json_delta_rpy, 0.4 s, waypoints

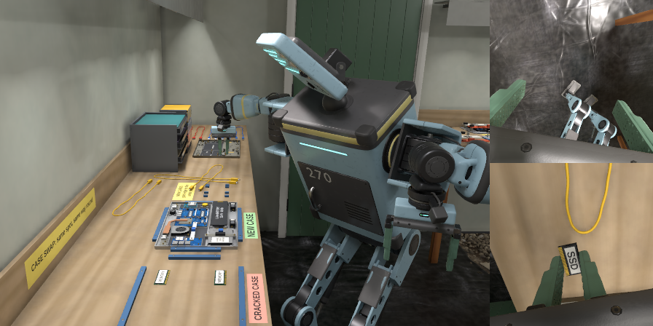R -106 -793 63, -1 -1 -100, 82 -58 0, 21. L 333 389 153, 0 0 -100, 47 -88 0, 110. Base. Camera 1143 752 591, -64 -71 -28, -75 66 1

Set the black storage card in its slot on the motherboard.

{"right": {"position": {"x": 149.9, "y": 69.4, "z": 17.9}, "rotation": {"roll": -0.2, "pitch": -0.6, "yaw": -1.1}, "grip": 0.16}, "left": {"position": {"x": 0.1, "y": 0.0, "z": -0.1}}, "base": {"forward": 0.1, "left": 0.1, "turn_left": 0.0}}
